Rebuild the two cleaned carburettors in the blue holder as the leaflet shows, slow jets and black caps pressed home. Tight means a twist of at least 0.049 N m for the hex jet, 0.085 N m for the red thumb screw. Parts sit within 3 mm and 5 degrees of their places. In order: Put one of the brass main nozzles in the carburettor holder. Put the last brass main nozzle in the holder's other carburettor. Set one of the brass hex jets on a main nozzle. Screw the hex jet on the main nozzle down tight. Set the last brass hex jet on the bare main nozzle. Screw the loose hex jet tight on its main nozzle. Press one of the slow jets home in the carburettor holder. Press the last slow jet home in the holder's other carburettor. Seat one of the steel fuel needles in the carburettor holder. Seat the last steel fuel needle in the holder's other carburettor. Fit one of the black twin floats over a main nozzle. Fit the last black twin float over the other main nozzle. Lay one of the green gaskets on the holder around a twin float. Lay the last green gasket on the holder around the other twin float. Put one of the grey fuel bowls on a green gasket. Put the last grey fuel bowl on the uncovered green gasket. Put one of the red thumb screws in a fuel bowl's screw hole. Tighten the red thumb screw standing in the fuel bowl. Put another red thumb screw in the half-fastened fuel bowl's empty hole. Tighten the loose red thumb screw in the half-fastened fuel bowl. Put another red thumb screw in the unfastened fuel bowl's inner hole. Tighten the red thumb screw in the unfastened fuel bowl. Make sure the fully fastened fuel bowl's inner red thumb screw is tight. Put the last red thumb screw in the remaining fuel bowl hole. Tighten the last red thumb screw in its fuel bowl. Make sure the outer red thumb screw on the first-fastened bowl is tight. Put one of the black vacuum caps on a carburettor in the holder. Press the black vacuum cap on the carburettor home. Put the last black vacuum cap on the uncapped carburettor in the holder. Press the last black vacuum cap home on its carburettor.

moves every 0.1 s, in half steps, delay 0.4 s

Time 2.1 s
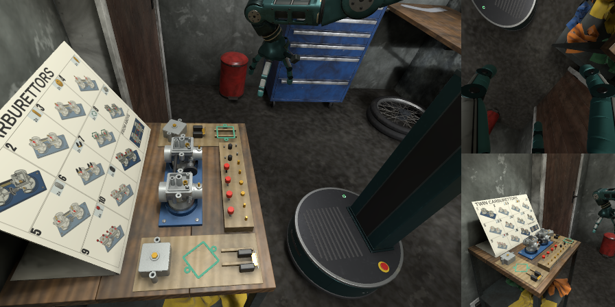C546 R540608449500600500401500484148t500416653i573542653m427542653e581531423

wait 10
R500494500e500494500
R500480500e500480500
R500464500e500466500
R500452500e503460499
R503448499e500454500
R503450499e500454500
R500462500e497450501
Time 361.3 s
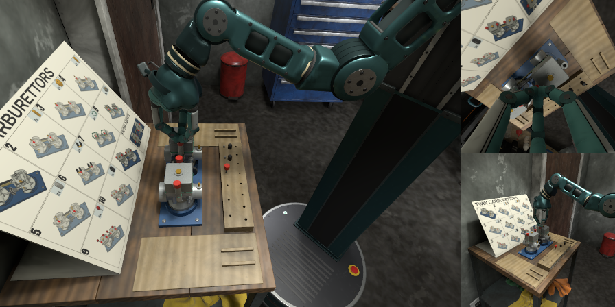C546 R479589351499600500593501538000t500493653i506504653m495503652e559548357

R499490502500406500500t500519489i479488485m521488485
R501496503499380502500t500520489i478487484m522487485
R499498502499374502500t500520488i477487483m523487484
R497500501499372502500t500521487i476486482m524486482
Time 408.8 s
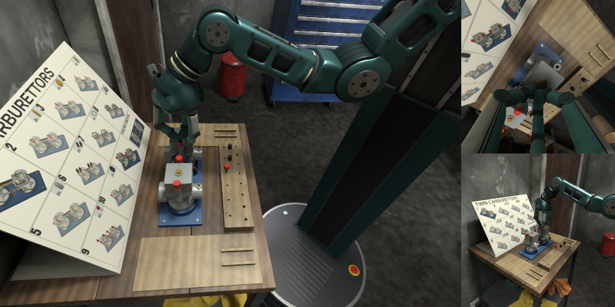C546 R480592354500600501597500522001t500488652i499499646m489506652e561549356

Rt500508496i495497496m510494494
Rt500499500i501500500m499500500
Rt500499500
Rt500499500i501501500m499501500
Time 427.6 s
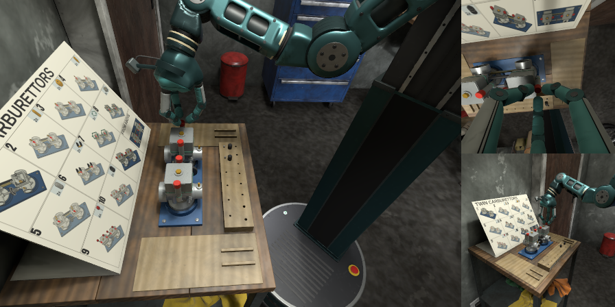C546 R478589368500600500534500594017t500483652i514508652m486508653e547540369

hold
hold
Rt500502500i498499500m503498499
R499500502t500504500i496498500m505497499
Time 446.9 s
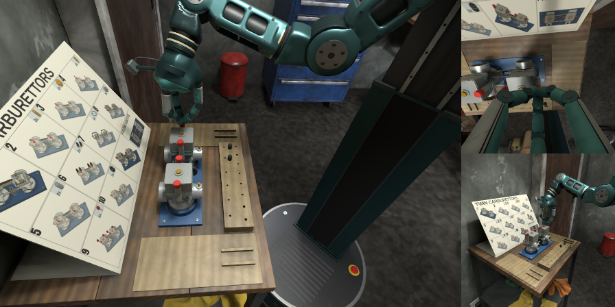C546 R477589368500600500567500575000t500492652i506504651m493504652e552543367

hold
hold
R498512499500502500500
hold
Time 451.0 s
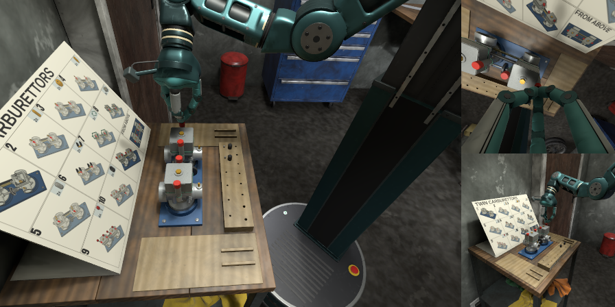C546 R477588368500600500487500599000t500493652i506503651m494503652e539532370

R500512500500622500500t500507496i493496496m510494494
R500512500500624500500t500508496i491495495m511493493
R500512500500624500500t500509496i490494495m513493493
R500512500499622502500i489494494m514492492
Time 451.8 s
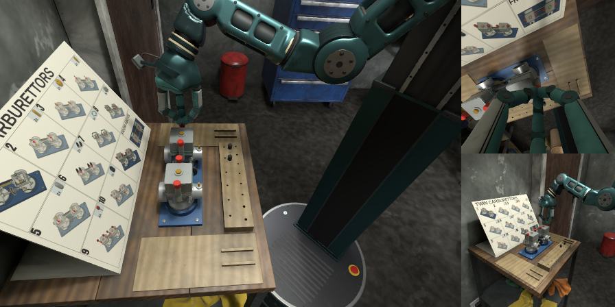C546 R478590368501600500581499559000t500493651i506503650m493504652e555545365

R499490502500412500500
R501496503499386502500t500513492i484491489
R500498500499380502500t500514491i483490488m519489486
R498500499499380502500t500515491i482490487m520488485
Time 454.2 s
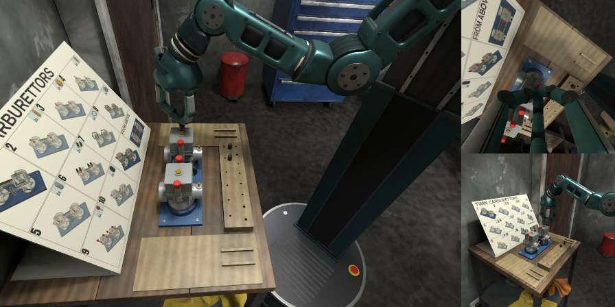C546 R478590368500600500600500509000t500492652i507504651m494503651e559547361

R498488499500456500500t500508496i490494495m510494495
R500490500499412502500t500509496i489494494m511493494
R502496501499386502500t500510495i488493492m512493492
R499498502499380502500t500510494i487493491m514492491
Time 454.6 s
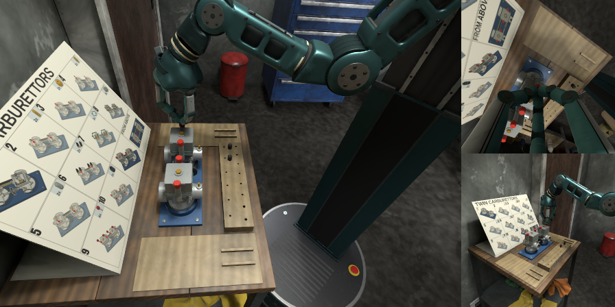C546 R478589368501600500600499509000t500492652i507504652m494503652e558547361

R497500501500380500500t500505498i494497497m506496497
R496500500500394500500t500502499i497498498m504498498
R496498500498438499500
Rt500503498
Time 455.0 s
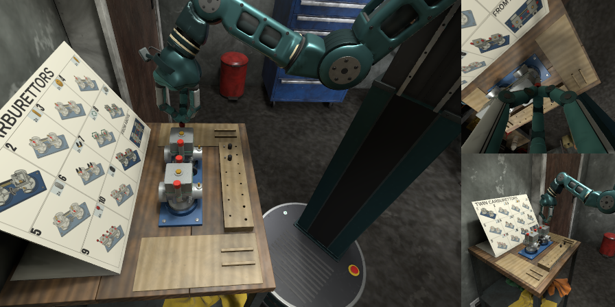C546 R478588367500600500577500564000t500493652i506504652m494503652e553544366

R502500501500498500500
hold
hold
hold
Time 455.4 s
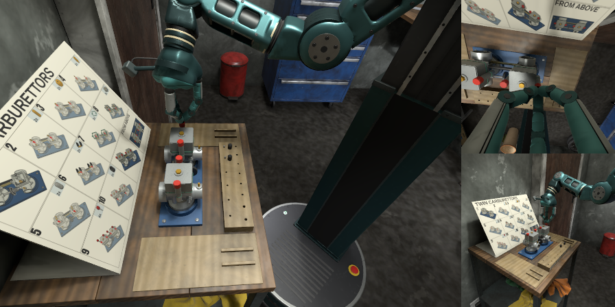C546 R477588368500600500528500596000t500492653i507504652m494504653e546539369

R500500500500494500500
R501500498500482500500
R500500500500446500500
R500502500500416500500
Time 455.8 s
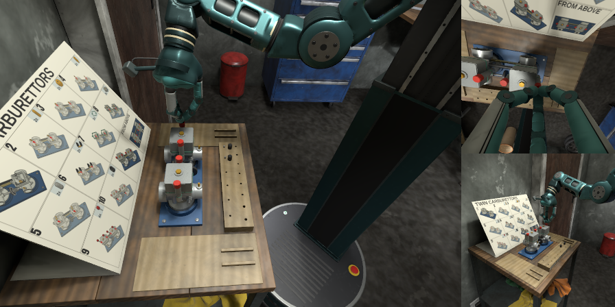C546 R478588368500600500527500596000t500492652i507504652m494504653e546539369

R500512500500432500500i497498498
R501524498500478500500
R500522500500542500500
R500514500500590500500t500506497i493496496m508495495
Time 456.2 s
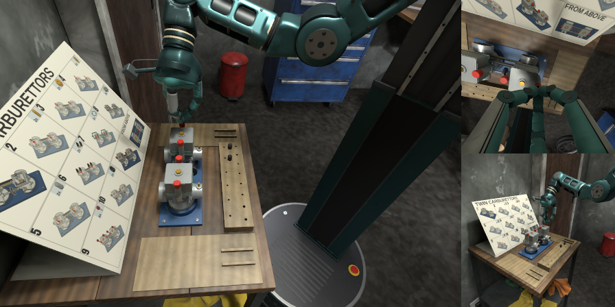C546 R478588368500600500503500600000t500492652i507504652m494504653e541534370

R501514498500616500500t500507497i491495495m509495495
R500514500498622499500t500508496i490494494m510494494
R500512500498622499500t500509496i489494494m511493494
R500512500500622500500t500509496i488493493m513493493
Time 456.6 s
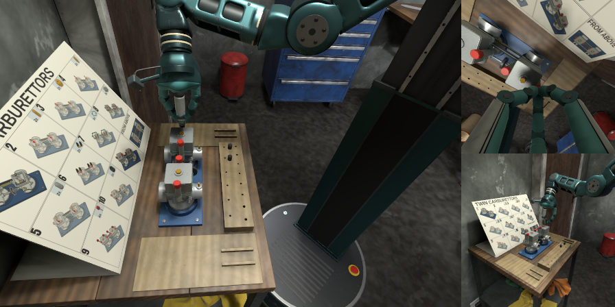C546 R478590368500600500501500600000t500492652i508504652m494504652e543536370

R500512500500624500500t500510495i487492492m514492492
R500510500500616500500t500511494i486492491m515491491
R498500499500576500500t500512494i485491490m516491490
R500488500500524500500t500513493i483490489m517490489
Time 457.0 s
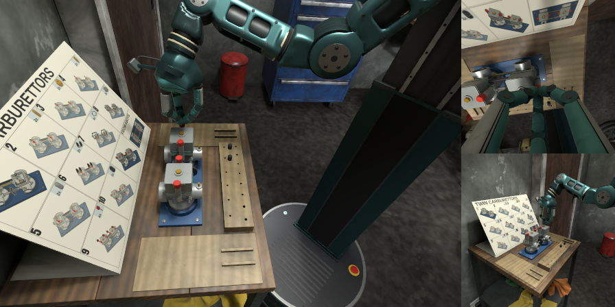C546 R478590368500600500574500567000t500493652i507504652m494504652e555545365

R499486502500462500500m518490488
R499488502499412502500
R500496500499386502500t500514492i483490488m518489487
R500498500499380502500i482490487m519489486
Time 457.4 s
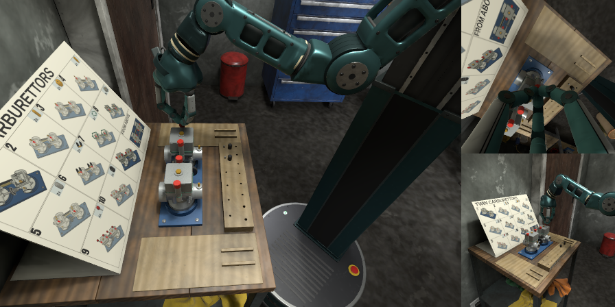C546 R478590367501600500599499510000t500493652i507504652m494504652e558547361

R497500501500382500500t500515491i481489487m520488486
R496500500500382500500t500516491i480489486m521488485
R497500501500380500500t500517490i479488485m522487484
R498502499498388499500t500517489i478488484m523487483
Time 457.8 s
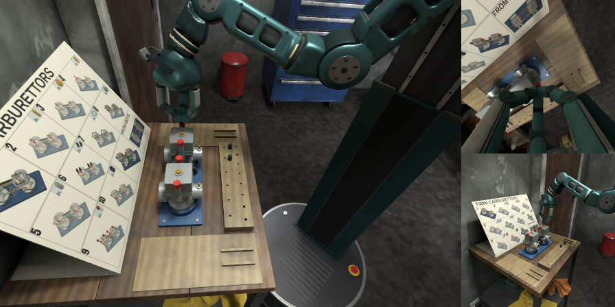C546 R478588367500600500576500565000t500493652i506504652m494503652e553544366

R501516498498428499500t500511493i486492490m516491489
R500530500500478500500t500504497i494496496m507496495
R502526501500540500500t500501499i498499499m503498498
R502524501500590500500t500501499m502499499
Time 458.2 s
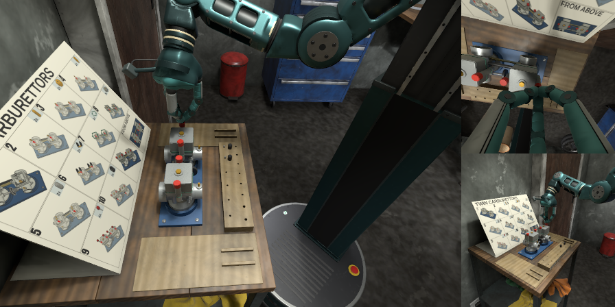C546 R478588368500600501503499600000t500493652i506503652m495503652e541534370

R500522500499616497500i499499499
R500522500499622497500
R502522501501622498500
R502522501500624500500t500506497i495497497m507496497
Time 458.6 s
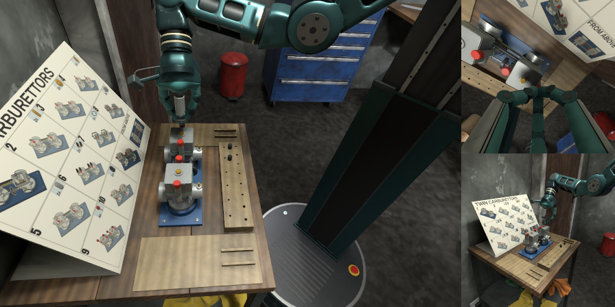C546 R477590368499600500500500600000t500492652i506504651m494503651e543536370

R502522501500624500500t500514492i485491490m516491490
R502518501500614500500t500520487i476486482m524486481
R500502500500576500500t500520488m524486482
R500488500500526500500t500517490i479488485m522487485
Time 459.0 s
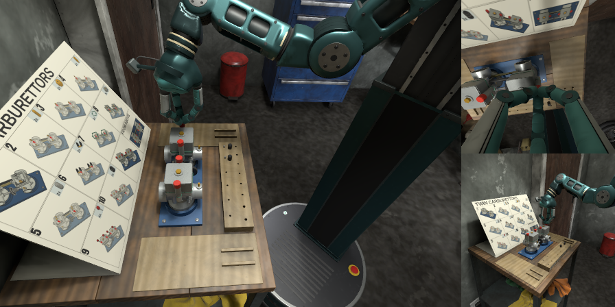C546 R477590368500600500574500567000t500491652i507504650m494503650e554545365

R499486502500462500500t500514493i484491490m518490490
R502488501499412502500t500512494i485492491m516491490
R502494501499386502500t500513493i484491490m517490489
R499496502499382502500t500515492i482490488m519489487
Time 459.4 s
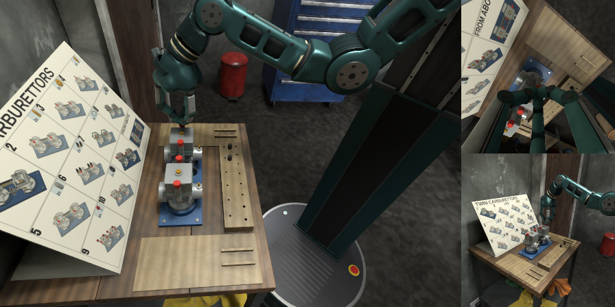C546 R478590367501600500599499510000t500493651i506503650m495503650e558547361

R497500501499380502500t500515491i481489487m520489486
R496502500500380500500t500516490i480489486m521488485
R496500500500380500500t500517490i480488485m522488484
R498500499500390500500t500514492i482490488m519489487
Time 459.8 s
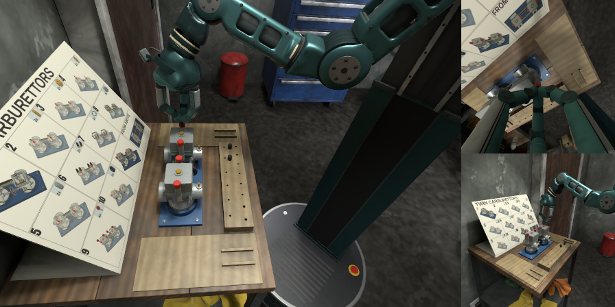C546 R478588367501600500576500565000t500493652i506504651m495503652e553544366

R501516498498428499500t500508495i490494494m511494493
R501530498498478499500t500501499i498499499m503498498
R502526501500540500500i498499499
R502522501502590501500m503498499
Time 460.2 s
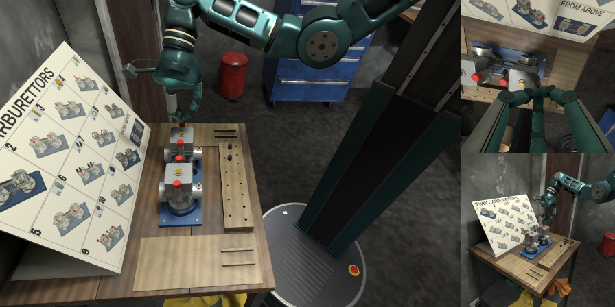C546 R477588368500600500503500600000t500493652i506503651m495503652e541534370

R500522500501616498500i499499499m502499499
R500522500499622497500t500510494i489494493m512493493
R502522501498624499500t500518490i480489486m521488486
R502520501500624500500t500520487i476486482m525486481
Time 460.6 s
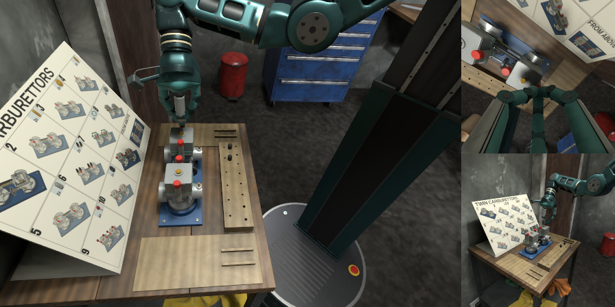C546 R477590368499600500500500600000t500491652i506504651m494503651e543536369

R502520501500622500500m524486482
R500520500500614500500m524486482
R500520500500576500500
R500520500500534500500t500520488
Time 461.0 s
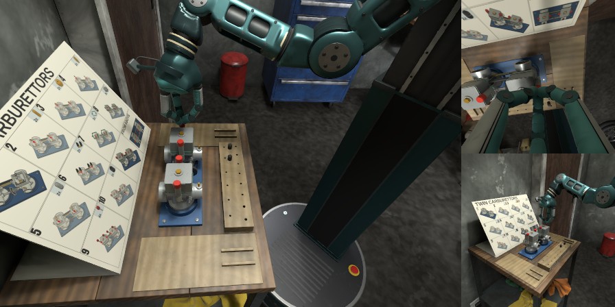C546 R478590368500600500574500567000t500493651i506503650m495503650e555545365

Rm525486482
hold
hold
R499502502
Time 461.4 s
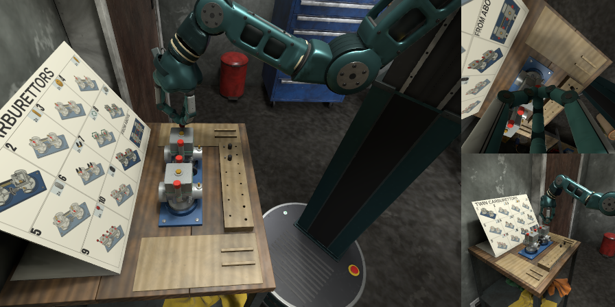C546 R478590367500600500600500510000t500493651i506503650m495503650e558547361

R499488502501494498500
R499486502500454500500t500519489i477487484m524486483
R500488500499412502500t500517490i480488486m522488485
R504496501499388502500i479488485m523487484
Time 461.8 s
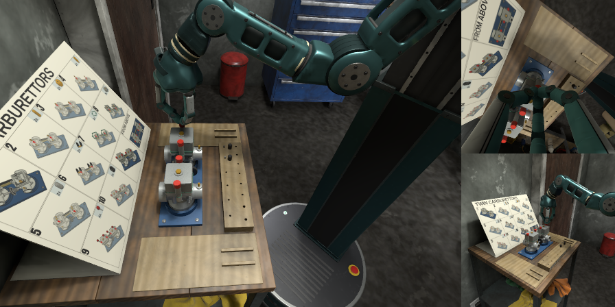C546 R478590367500600500600500509000t500493651i506503650m495503650e558547361

R502496501499380502500t500519488i478487483m524486482
R497498501500380500500i477487482m525486481
R494500500500380500500t500520487i476486481m525485480
R496502500500380500500
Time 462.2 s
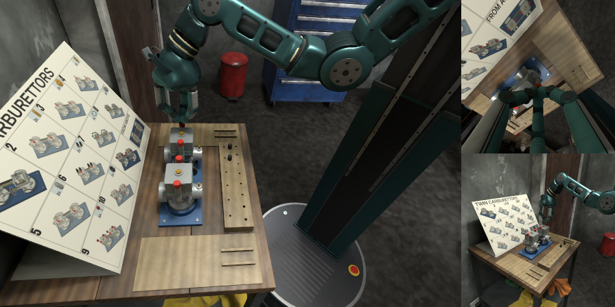C546 R478588368501600500583499556000t500493652i506503651m495503652e555545365

R498502499498388499500t500517489i479488484m522487483
R501516498498428499500t500511494i487492491m515492490
R503530499500478500500t500504497i495497497m506496496
R502526501500542500500t500501499i499499499m502499498
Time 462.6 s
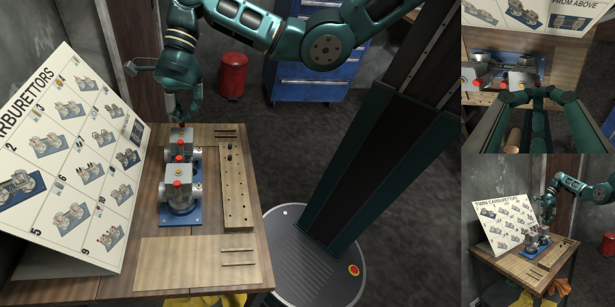C546 R477588368500600501513499599000t500493652i506503651m495503652e544537369

R502522501500590500500
R502522501499616497500t500510495i490494494m511493494
R502522501499622497500t500517489i481489486m520488486
R502520501501624498500t500521487i477486482m524486482
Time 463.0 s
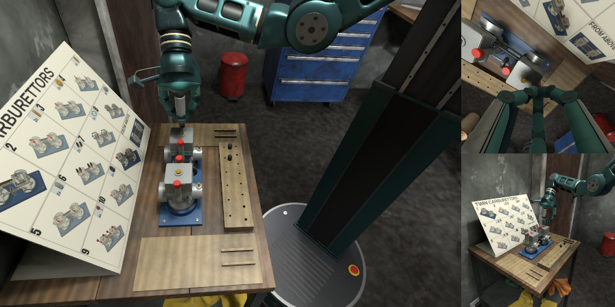C546 R477590368499600500492500600000t500492652i506504651m495503651e540534370

R502520501500624500500
R503520499500622500500m524486482
R503516499500614500500
R500502500500576500500
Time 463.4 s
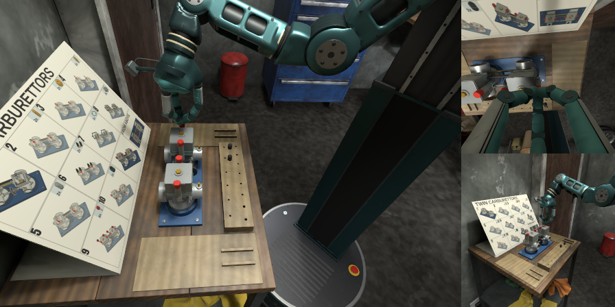C546 R477590368500600500567500575000t500493651i506503650m495503650e552543366

R500488500500526500500i476486483m525486482
R500486500500462500500
R500488500500412500500t500519489i477487484m524486483
R501496503499388502500t500520488i476486482m525486481
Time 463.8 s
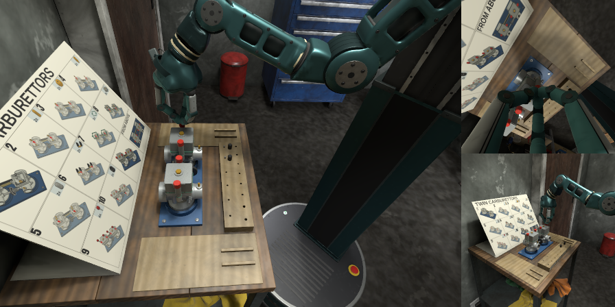C546 R478590368500600500599500512000t500493651i506503650m495503650e558547361

R499498502499382502500i476486481
R497500501499380502500m525485480
R496498500500380500500
R498500499498414499500
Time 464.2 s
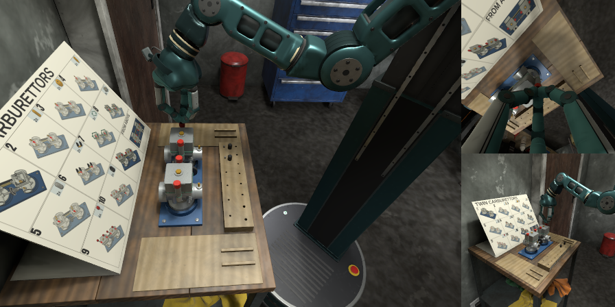C546 R478588368501600500583499556000t500493652i506503651m495503651e555545365

Rt500517489i479488484m522487483
R502500501500492500500t500511493i487492491m515492490
Rt500504497i495497496m506496496
R500498500t500501499i499499499m502499499
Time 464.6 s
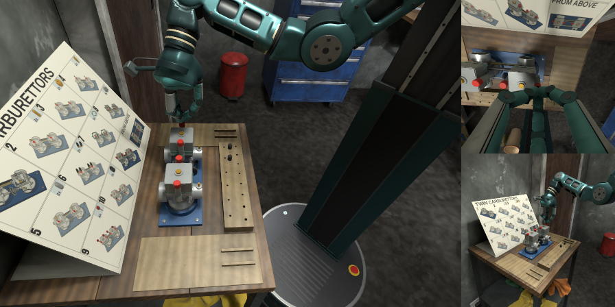C546 R477588368500600500521500598000t500493652i506503651m495503651e545538369

hold
R498500499500494500500i498499499
R500500500500460500500m503498498
R500502500500430500500
